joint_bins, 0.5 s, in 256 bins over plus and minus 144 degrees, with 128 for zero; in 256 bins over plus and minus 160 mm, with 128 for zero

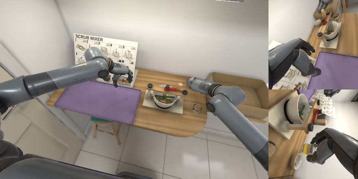R joints 12 48 -31 104 39 -29 -49, 636 -229 146, 71 -18 -68, 29 95 6, 38, tips 17 18 124, 26 72 124, 6 73 125, -13 42 57. L joints 34 64 -49 112 65 -48 4, 561 166 171, -2 0 -100, -68 73 1, 62, tips 16 -7 123, 27 -86 125, 6 -86 125, -13 -40 66. Torso joints 804. Base. Head 11 53. Camera 123 15 711, 59 12 -80, 20 -98 0

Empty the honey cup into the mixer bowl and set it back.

127 116 131 140 107 109 147 64 128 128 128 128 128 128 128 128 128 128 128 128 128 128 128 128 128 128 128 166 128 128 128 128 128 128 128 128 128 128 128 128 127 128 128 128 128 128
